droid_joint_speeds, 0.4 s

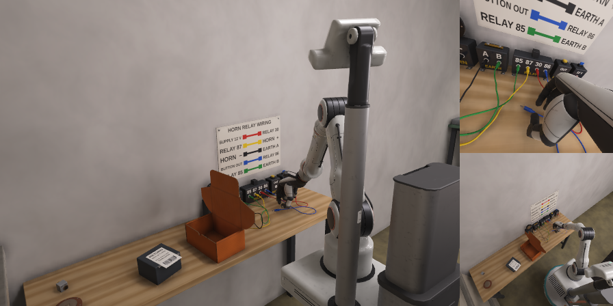R joints 31 25 117 75 25 -88, 620 -190 29, 8 27 -96, 96 -29 -1, 9, tips 24 45 155, 25 89 157, 9 61 105, -14 57 94, -31 55 85. Torso joints 480. Base. Camera -524 767 761, 83 -48 -28, -52 -85 -5

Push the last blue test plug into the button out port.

[0.00, 0.01, 0.00, 0.04, -0.01, -0.04, 0.94, 0.000, 0.000, 0.000, 0.000, 0.000, 0.000, 0.000, 0.000, 0.000, 0.000, 0.000, 0.000, 0.000, 0.000, 0.000, 0.000, 0.000, 0.000, 0.000]
